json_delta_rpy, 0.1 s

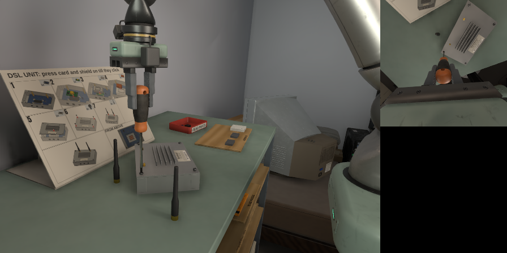R 547 205 217, 0 0 -100, -33 -94 0, 31. Base. Camera 228 651 322, 39 -88 -28, -91 -42 4

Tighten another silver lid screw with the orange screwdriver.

{"arm": {"position": {"x": 0.7, "y": 0.5, "z": 0.0}, "rotation": {"roll": 0.0, "pitch": 0.1, "yaw": -12.5}, "grip": 0.20}}
